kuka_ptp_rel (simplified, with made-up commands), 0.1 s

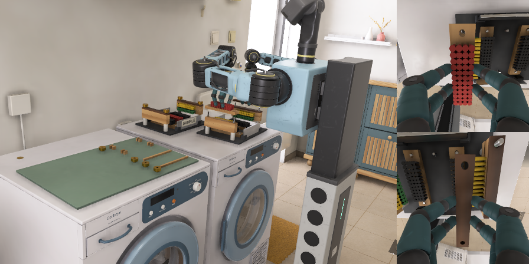R joints 79 66 -71 110 -92 99 -50, 448 -296 997, 0 0 -100, 5 -100 0, 18, tips 19 -15 130, 19 18 130, -19 17 130, -19 -17 130. L joints 91 -4 -81 70 -92 99 -13, 456 -94 1019, 0 0 -100, 6 -100 0, 27, tips 19 21 130, 19 -23 131, -19 -22 131, -19 22 131. Torso joints 698. Base. Camera -520 1298 1420, 59 -75 -30, -77 -63 6

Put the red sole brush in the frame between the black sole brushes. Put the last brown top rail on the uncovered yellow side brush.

R: GRIP(2.5)
L: GRIP(12.5)
SET_base({forward 2.0, left -21.6, turn_left 0.29})
